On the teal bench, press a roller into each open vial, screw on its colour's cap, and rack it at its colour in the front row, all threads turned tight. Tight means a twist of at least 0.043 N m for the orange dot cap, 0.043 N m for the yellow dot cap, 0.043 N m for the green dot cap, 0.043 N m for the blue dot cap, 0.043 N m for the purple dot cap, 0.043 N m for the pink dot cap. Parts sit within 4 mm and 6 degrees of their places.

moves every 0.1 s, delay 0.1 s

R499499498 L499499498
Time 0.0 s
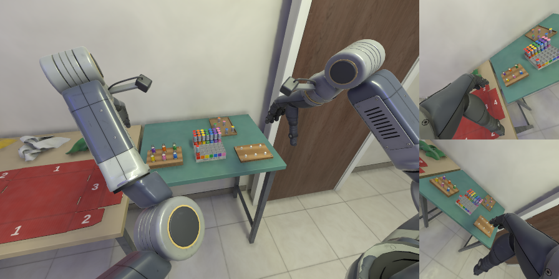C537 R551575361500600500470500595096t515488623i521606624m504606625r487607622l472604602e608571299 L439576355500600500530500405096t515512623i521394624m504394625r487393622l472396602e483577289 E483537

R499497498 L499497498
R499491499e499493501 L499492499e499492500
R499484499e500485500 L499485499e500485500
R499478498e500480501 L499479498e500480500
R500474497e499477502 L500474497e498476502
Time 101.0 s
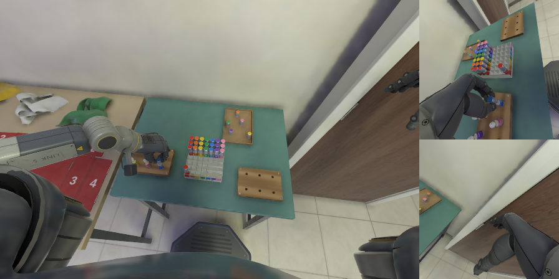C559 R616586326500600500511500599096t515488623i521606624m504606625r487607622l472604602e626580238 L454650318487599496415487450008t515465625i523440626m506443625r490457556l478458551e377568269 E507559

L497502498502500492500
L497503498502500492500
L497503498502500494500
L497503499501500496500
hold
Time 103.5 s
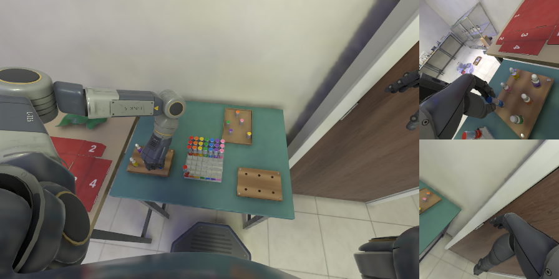C559 R616586326500600500511500599096t515488623i521606624m504606625r487607622l472604602e625580238 L453652318500600499557500582008t514465625i525442625m507443625r490457556l478458551e409568314 E507559

L499503500500559500500e520487512
L499503500500558500500e513492507
L499503500501558500500
L499503500501558499500
L500503500500558499500
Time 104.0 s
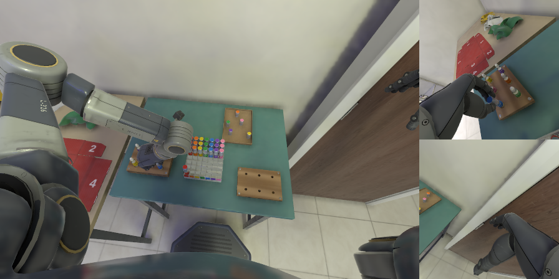C559 R616586326500600500511500599096t515488623i521606624m504606625r487607622l472604602e625580239 L452652317500600500597500477008t514465625i525442625m507443625r490457556l478458551e417560319 E507559

L500503499500555500500e503478500
L500503499500552500500t505481494i496513495m499504499e493483495
L500502499500536499500t502491498i498506498m500502499e485493491
L500501499500516499500t500501500i501500500m500499500
L500499500501502499500t500502500i501499500m501498500
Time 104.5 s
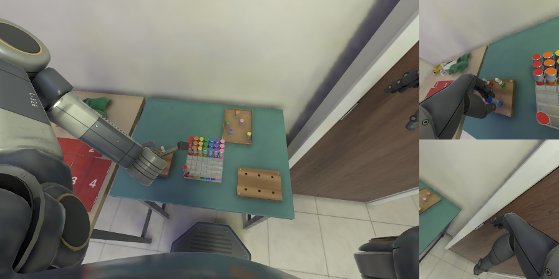C559 R616586326500600500511500599096t515488623i521606624m504606625r487607622l472604602e626580239 L452652317500600499549500413009t514466625i524442626m506444625r490457556l478458551e415549318 E507559

L500498500501495500500t500503500i500497500m500497500
L500499501500479500500t500503500i500496500m500496500
L500499501500458500500t501506499i500493499m500492500r500501502l500501502
L500499499501446500500t501504499i499496499m500494500r500502506l500502505
L500500498500444500500t501502499i499498500r500502504l500501504
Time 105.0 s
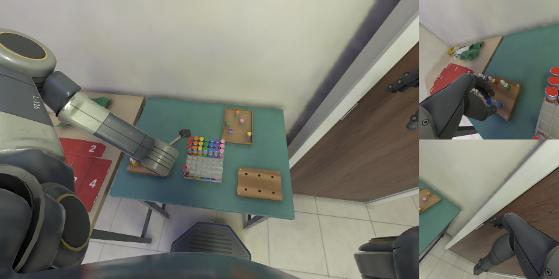C559 R616586326500600500511500599096t515488623i521606624m504606625r487607622l472604602e626580238 L453651318500600500581500441021t514472625i525436625m507436625r490457557l478459552e415554318 E507559

L500500499500444500500t500499500r500503504l500501502e495528497
L499500499500444500500t500499500r500502504l500500502
L498500498499444500500e493513495
L499500498500444500500
L500500499500443500500r500500502l501500502
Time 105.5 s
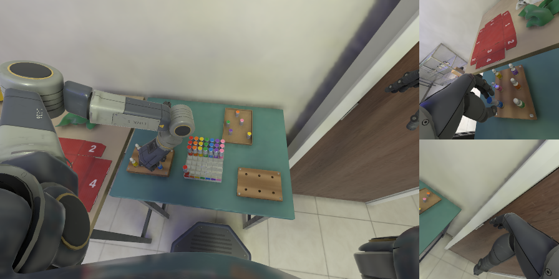C559 R616586326500600500511500599096t515488623i521606624m504606625r487607622l472604602e626580238 L453651318500600500591500542022t515472624i524435625m506434625r490461564l478460557e413567316 E507559

L499501499500443499500m500500501
L498500499500444500500r500499501
L499500499500444500500r500499501l500500501
L499500499501444500500
L499500499501444500500
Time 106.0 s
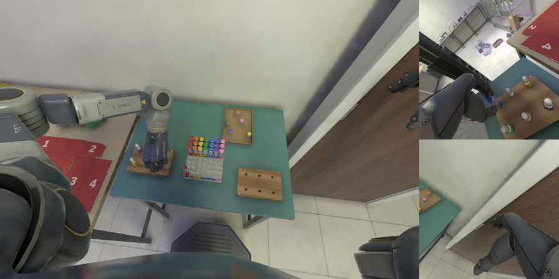C559 R616586326500600500511500599096t515488623i521606624m504606625r487607622l472604602e626580238 L453651317500600500517500599022t515472624i524435625m507434626r490460565l479460558e401574307 E507559

L499500498500444500500l500501501
L499499499500444500500
L499499499500444500500
L500500498500444500500t500498500i500502500m500503500e475510444
L500500498501444500500t500495500i500505500m500506500
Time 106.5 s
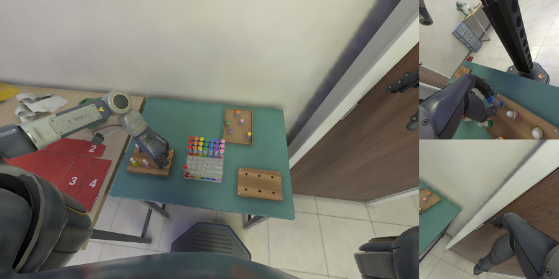C559 R616586326500600500511500599096t515488623i521606624m504606625r487607622l472604602e626580238 L453651318499600500415500553022t515472624i524435625m507434626r490460566l478461560e385579284 E507559

L500499499501444500500t500495500
L500499499500460499500t500495500i500505500m500506500
L500499499500483499500t500495500i500505500m500506500
L497501498502498495500t500500499i500506500m500506500
L491503496505504490500t501494498i499503499m500503498
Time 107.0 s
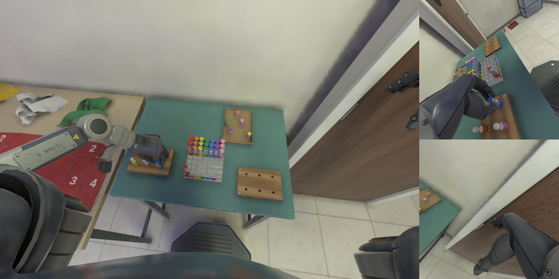C559 R616586326500600500511500599096t515488623i521606624m504606625r487607622l472604602e626580239 L453651318500600500401500488012t515468625i524440626m507441626r490460566l478461560e378580262 E507559

L488503497505521488500t501485495i498505497m499505496r500500497l501499498e506521489
L488503500504542488500t502477492i498507496m499507495e510517529
L492503506501555490500t502480493i498510496r500500497l501499497e514507561
L495503510500558494500t502485495i498513496m500511495r500500497
L498502511499558497500t501488496i497515495m500512494r500500497l500500498
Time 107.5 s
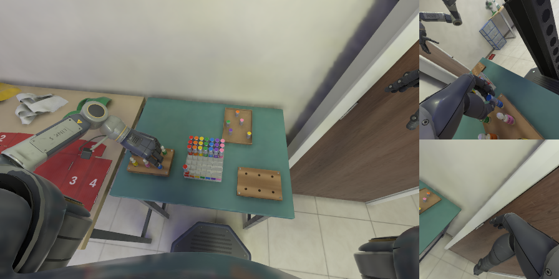C559 R616586326500600500511500599096t515488623i521606624m504606625r487607622l472604602e626580239 L449652318522598497415520549007t516461623i525438626m506440626r490460563l479460557e382587268 E507559

L500502510500558499500i496516494r500500497l500500498
L502501508501558501500m499513494r500500497l500500498
L505501506501559501500e552474564
L507501505500559501500t501486495i497514495m499511495r500499497l500499498e556468557
L509501503500558500500e555472544
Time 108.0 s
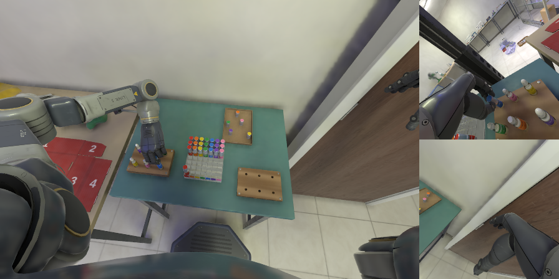C559 R616586326500600500511500599096t515488623i521606624m504606625r487607622l472604602e626580238 L451652321509597478503522598008t515464624i524439625m506443625r490460559l479460554e402579306 E507559

L510501502500558499500e554474534
L511501500500558499500m500509496r499499499l500499498e549477525
L511500499500558498500e541483517
L510500498500558498500
L508500496499558498500t500488495i497516494m501510495r500499499
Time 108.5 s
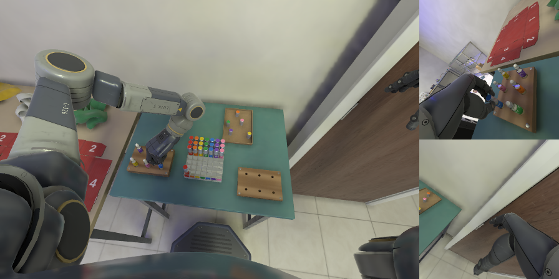C559 R616586326500600500511500599096t515488623i521606624m504606625r487607622l472604602e626580239 L455652321486597480587521544007t516462623i524437626m505442625r490458557l478458551e427566323 E507559

L507500495499558498500
L505501494499559499500e518489504
L504500494499559498500t497487495i498517494m500507496r500499500e514490502
L503500494498553498500m500503499e511485502
L502500494498546499500e511484502
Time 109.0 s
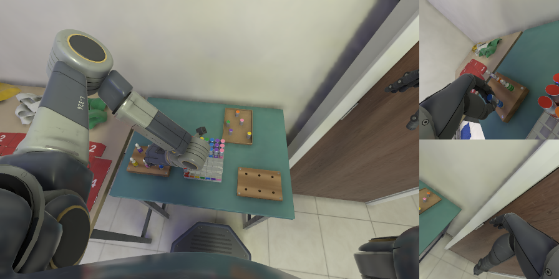C559 R616586326500600500511500599096t515488623i521606624m504606625r487607622l472604602e626580238 L456652318477597499581519445005t517462623i524436626m506448623r490457556l478458551e438558325 E507559

L502499493498541498500t498488496i498516495m500500501e500492499
L498498495497528493500t497489496i497518494m500499501e470493494
L494497499495512487500e447488486
L492496501495503486500t499492497i497521492e446484482
L491496502496501488500t500491497i497519493m500500501e456483481
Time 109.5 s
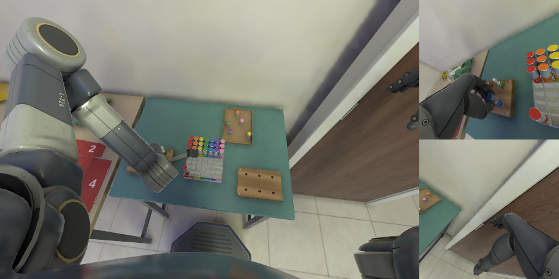C559 R616586326500600500511500599096t515488623i521606624m504606625r487607622l472604602e626580238 L454652317489599504548509413003t514460622i524435627m506449623r490457556l478458551e427552322 E507559

L493497502497501492500t503495499i498506499m500500501
Lt503499500i499496501m500499500
Lt503500500i500495501m500497500
Lt502502500i499495500m500495500
Lt501503499i499496499m500495500
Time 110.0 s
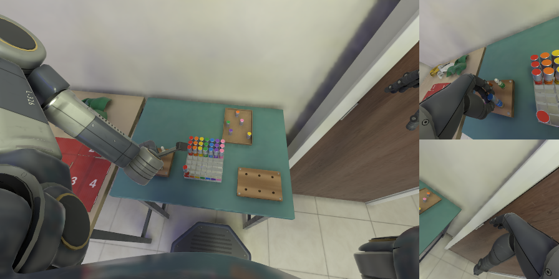C559 R616586326500600500511500599096t515488623i521606624m504606625r487607622l472604602e626580238 L453651318501600499547499412006t514462623i525433627m506448623r490457556l478458551e415547317 E507559

Lt500507500i499496499m500487501r500502503l501502502
Lt500508501i500500499m501485502r500503504l501503503
Li500502499m501489502r500502506l500502505
Lt501504501i500503499m500497501r500500504
Lt501502501i500502500m500501501r500500503l500500503
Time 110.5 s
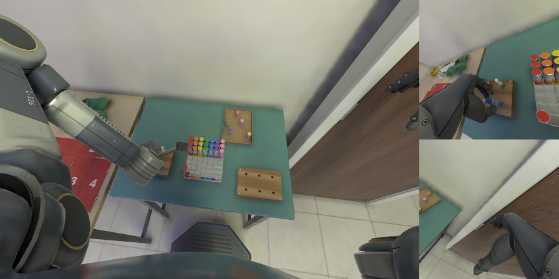C559 R616586326500600500511500599096t515488623i521606624m504606625r487607622l472604602e626580238 L453651318501600499547499412024t514471624i524432625m507432625r490460561l478461555e415547317 E507559

Lr500500502
Lt500501500i500501500r500500502l501500502
Li500501500r500500502
Lr500500502l500500502
hold
Lr500500501l500500501
hold
L499501499
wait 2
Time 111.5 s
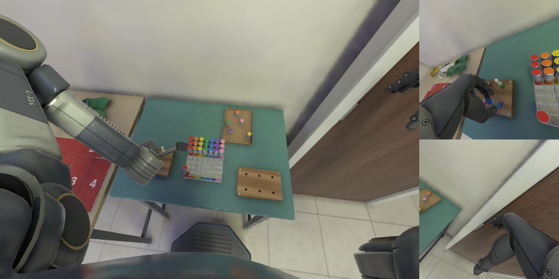C559 R616586326500600500511500599096t515488623i521606624m504606625r487607622l472604602e626580238 L453651318501600499547499412024t515473624i524434625m506434625r490460566l478461559e415547317 E507559

hold
L500501499t500496500i500505500m500505500
L500503499501500501500e499508501
L499503499i500505500m500505500
L499502499t500497500i500505500m500506500
L499502499t500497500i500505500m500505500
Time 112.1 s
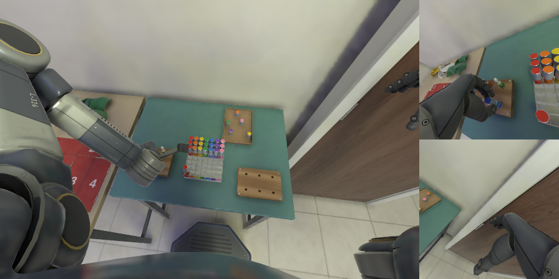C559 R616586326500600500511500599096t515488623i521606624m504606625r487607622l472604602e626580238 L453652318500600500547500412016t515469624i524438625m506438625r490460566l478461559e415549317 E507559

Lt500501500i500506500m500501500
Li500506500
L499498499t500499500i500501500m500502499
L499491499t501490498i499502498m500506498r500500499l500500499e496493497
L500482499t501485496i499503498m499507497r500500497l501500497e487490492
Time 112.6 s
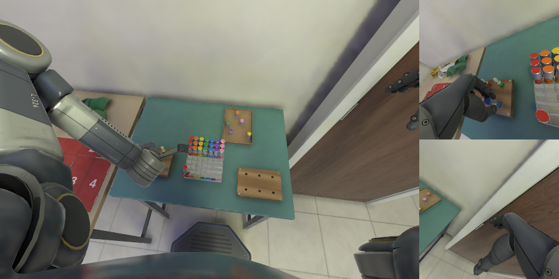C559 R616586326500600500511500599096t515488623i521606624m504606625r487607622l472604602e626580238 L453653318500600500547500412013t515470624i524445626m507441626r490460566l478461559e415550317 E507559

L500471499t501488497m499505498e483483487
L502463499499501500500t501488496i499505498m499507497r500500497l501499497e486471485
L514461500498504500500t501487496i498507498m500508497r500500497l501499497e498466490
L528464501497507500500e503479496
L540475503495510500500t501485495i498507497m500509496r500500497l500500498e513493505
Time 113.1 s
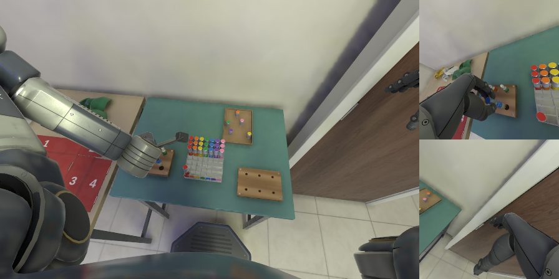C559 R616586326500600500511500599096t515488623i521606624m504606625r487607622l472604602e626580238 L456637318500600499545499411009t516467624i524444625m506442626r490460562l479460555e410538312 E507559

L548487504493513500500t501483494i498508496m500510495l500500498e524499514
L552495504493514500500t501481493i498509496r500499497l500500498e533503518
L552498503494514499500i498508497m499511495l500499498
L551500502493514498500
L549500503493513498500r499499498
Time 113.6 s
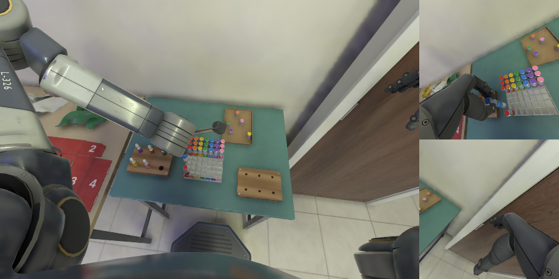C559 R616586326500600500511500599096t515488623i521606624m504606625r487607622l472604602e625580238 L481629319498599488524488404008t515467624i524445625m507442626r490459558l479460552e423537318 E507559

L539499502495510498500
L527499501497507498500t501482494r499499499l500499499
L513500500498504499500
L503500500
hold
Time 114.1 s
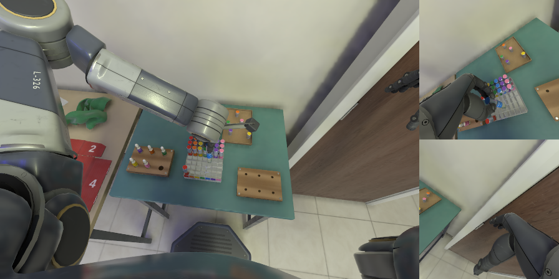C559 R616586326500600500511500599096t515488623i521606624m504606625r487607622l472604602e625580238 L499629321497598479507479402008t515466624i523444625m506442626r490458556l478458551e434540322 E507559

hold
hold
hold
L497510497
L495520494
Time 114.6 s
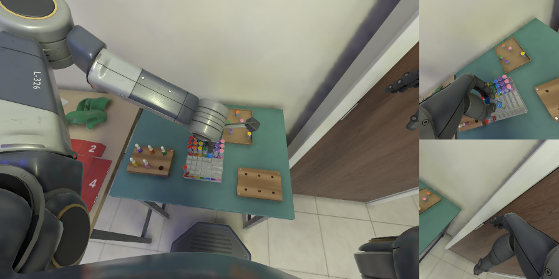C559 R616586326500600500511500599096t515488623i521606624m504606625r487607622l472604602e625580238 L500630321498598479507479402008t515466624i523444625m506442626r490458556l478458551e434540322 E507559

L495524490
L496523488
L497517487
L498511488
L498507492t500482494r500499500
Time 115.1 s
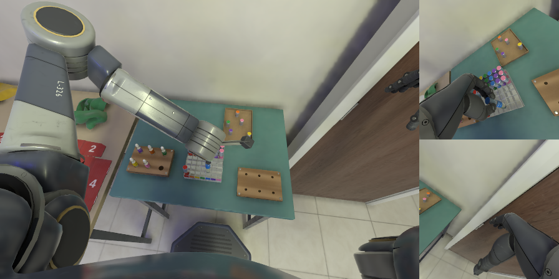C559 R616586326500600500511500599096t515488623i521606624m504606625r487607622l472604602e625580238 L498641315498598479507479402008t515466624i523444625m506442626r490458556l478458551e437547324 E507559

L498505495
L498504497
L498504498
L499503500
L500502501501500500500
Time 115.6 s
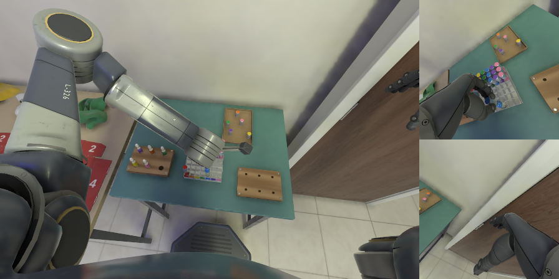C559 R616586326500600500511500599096t515488623i521606624m504606625r487607622l472604602e625580238 L498644314497598479507479402008t514467624i523445625m506442626r490457556l478458551e438550325 E507559

L499502499503500500500
L498502496506500499500
L498503492509500498500
L498503490510500498500
L498502493507500499500
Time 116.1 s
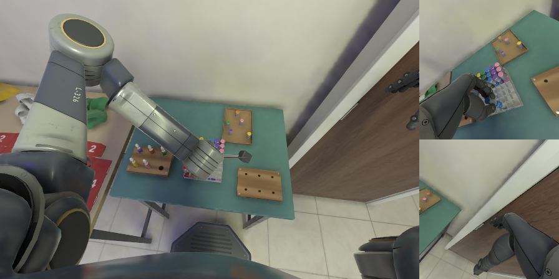C559 R616586326500600500511500599096t515488623i521606624m504606625r487607622l472604602e625580238 L498646312499599489506489401008t514466624i523445625m506442626r490457556l478458551e442552325 E507559

hold
Lm500512494
hold
hold
hold
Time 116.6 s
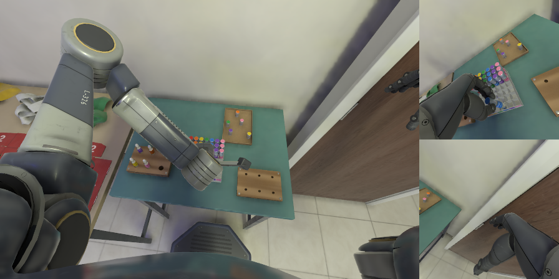C559 R616586326500600500511500599096t515488623i521606624m504606625r487607622l472604602e625580238 L498646312499600493506493400008t514467624i523445625m507442626r490457556l478458551e445554326 E507559

L499499499i499507498
hold
hold
L500505496501500500500
L501511493502500500500
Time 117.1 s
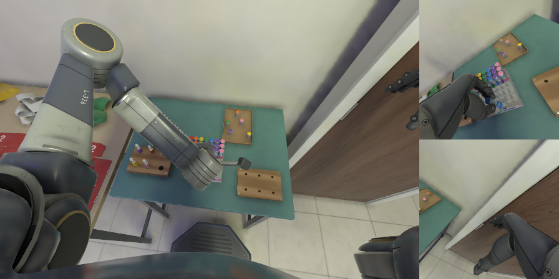C559 R616586326500600500511500599096t515488623i521606624m504606625r487607622l472604602e625580238 L498646312499600493506493400008t514467624i524445625m507442626r490457556l478458551e445554326 E507559

L502514493
L501513494
L500510496t503481493
L499506498t502486495i499505498m499509495
Lt500495499i500502500m500503499
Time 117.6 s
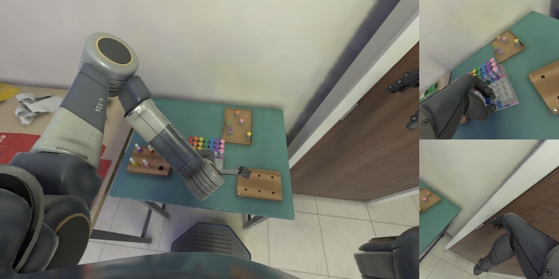C559 R616586326500600500511500599096t515488623i521606624m504606625r487607622l472604602e625580238 L499652309499600495506495400008t514467624i524445625m507442626r490457556l478458551e449560326 E507559

Lt499501500i500499500m500499500
L499498499t499502500i500498500m500498500
Lt500503500i500497500m500497500
Lt500504500i500496500m500496500
L499499499t500504500i499491500m500494500r500502503l500502504
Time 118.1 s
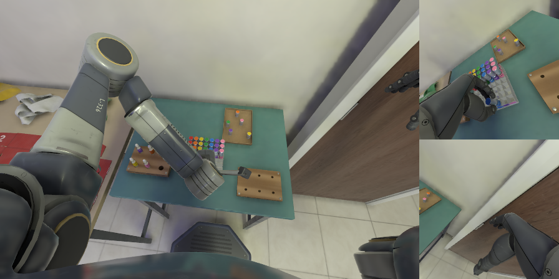C559 R616586326500600500511500599096t515488623i521606624m504606625r487607622l472604602e625580238 L499653309499600495506495400015t514470624i524442626m507439626r490457556l478458551e449560326 E507559

Lt501501500m500496500r500503504l500501503
Li500495500r500502506l501502506
L499498499m499500500l500500503
L499491499l500500503
L499483500r500500502l500500502e493491501
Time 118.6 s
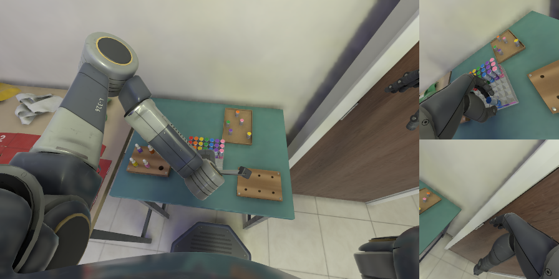C559 R616586326500600500511500599096t515488623i521606624m504606625r487607622l472604602e625580238 L499652309499600495506495400023t515472624i524435626m506434626r490460562l478460556e449560326 E507559

L501476506500501500500r500500502
L504474515501503500500t500501500i500499500m500499500r500500502
L509483530501505499500r500500502l501500501
L514494544501507499500
L517499551501508499500
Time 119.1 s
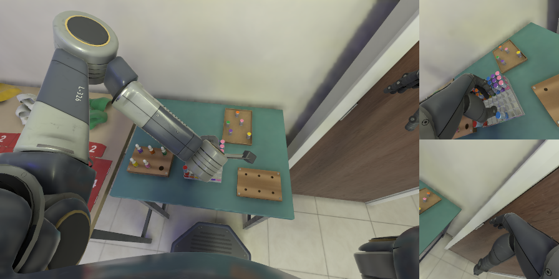C559 R616587326500600500511500599096t515488623i521606624m504606625r487607622l472604602e625581238 L502642319500600496501496400024t515473624i524434626m506434626r490460565l479460559e444551326 E507559

L517499552501508499500l500501501
L516499552502507499500
L516500551502507499500
L517506549502508500500
L516513548501508500500
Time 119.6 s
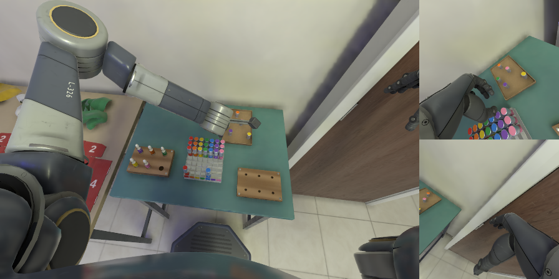C559 R616587326500600500511500599096t515488623i521606624m504606625r487607622l472604602e625581238 L511643348500600498487498401025t515473624i524434626m506433626r490460566l478461560e442547325 E507559

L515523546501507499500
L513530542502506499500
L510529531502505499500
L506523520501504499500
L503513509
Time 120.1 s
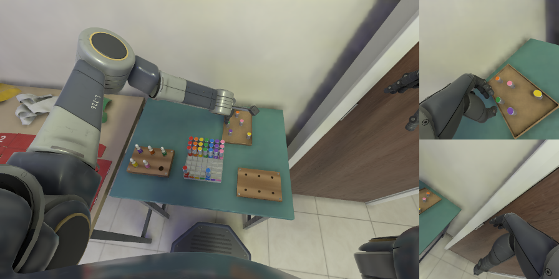C559 R616587326500600500511500599096t515488623i521606624m504606625r487607622l472604602e625581237 L519656370500600499475499403025t515473624i524434626m506433626r490460566l478461560e449558326 E507559

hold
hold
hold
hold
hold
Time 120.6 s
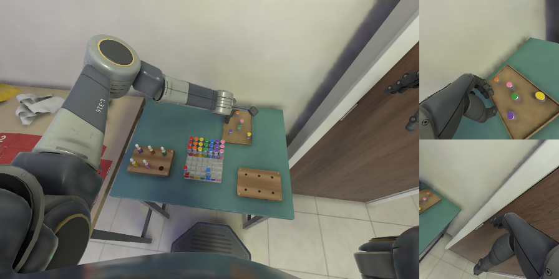C559 R616587326500600500511500599096t515488623i521606624m504606625r487607622l472604602e625581238 L519658372500600500474500403025t515473624i524434626m506433626r490460566l478461560e450561326 E507559

hold
L501499498500496500500
L503499497500492500500
L505499496500487500500
L507499496500484500500
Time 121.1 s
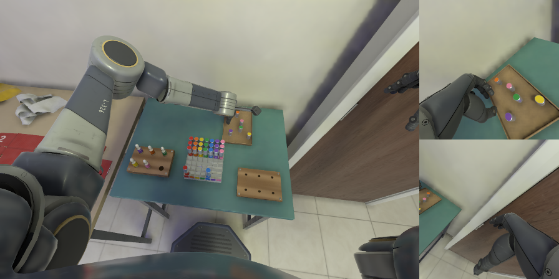C559 R616587326500600500511500599096t515488623i521606624m504606625r487607622l472604602e625581238 L520658371500600500482500402025t515473624i524434626m506433626r490460566l478461560e452561326 E507559

L508500495500482500500
L507500495501482500500
L507499496501482500500
L508499496500482500500
L508500495500482500500
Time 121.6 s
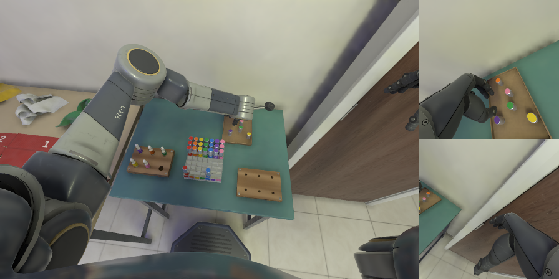C559 R616587326500600500511500599096t515488623i521606624m504606625r487607622l472604602e625581238 L524658370500600501512500401025t515473624i524434626m506433626r490460566l478461560e463565324 E507559

L508499495500482501500
L507499496500483501500
L507499495500483500500
L507499495500482500500
L507499496500482500500
